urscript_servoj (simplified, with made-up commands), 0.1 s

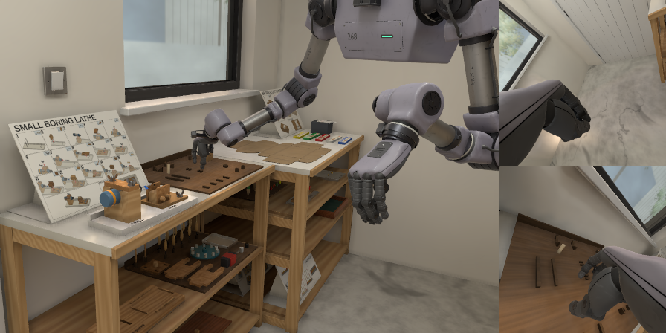R joints -21 37 85 -10 -73 109, 262 -640 75, -1 -15 -99, -7 -99 15, 28, tips 15 17 125, 23 76 126, 5 43 74, -11 40 66, -27 38 59. L joints -20 10 135 0 -80 0, 344 321 213, -3 16 -99, -100 5 4, 0, tips 14 -41 123, 21 -51 125, 5 -50 125, -11 -51 122, -29 -52 109. Torso joints 787. Base. Camera 925 880 493, -49 -84 -25, -87 49 4
right: servoj([-0.3658, 0.6437, 1.4830, -0.1813, -1.2751, 1.9009])
right: rq_move(182)
right: set_thumb([0.015, 0.017, 0.125])
right: set_index([0.023, 0.076, 0.126])
right: set_middle([0.005, 0.043, 0.074])
right: set_ring([-0.011, 0.040, 0.066])
right: set_little([-0.027, 0.038, 0.059])
left: servoj([-0.3508, 0.1782, 2.3600, 0.0049, -1.3979, 0.0066])
left: rq_move(255)
left: set_thumb([0.014, -0.041, 0.123])
left: set_index([0.021, -0.051, 0.125])
left: set_middle([0.005, -0.050, 0.125])
left: set_ring([-0.011, -0.051, 0.122])
left: set_little([-0.029, -0.052, 0.109])
set_torso([0.787])
set_base([0.000, 0.000, 0.0000])

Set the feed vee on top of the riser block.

right: servoj([-0.3650, 0.6434, 1.4845, -0.1798, -1.2741, 1.9009])
right: rq_move(181)
right: set_ring([-0.011, 0.040, 0.065])
left: servoj([-0.3468, 0.1788, 2.3584, 0.0038, -1.4013, 0.0055])
left: rq_move(254)
left: set_thumb([0.015, -0.043, 0.123])
left: set_index([0.021, -0.048, 0.124])
left: set_middle([0.005, -0.049, 0.125])
set_base([-0.024, -0.035, 0.0557])
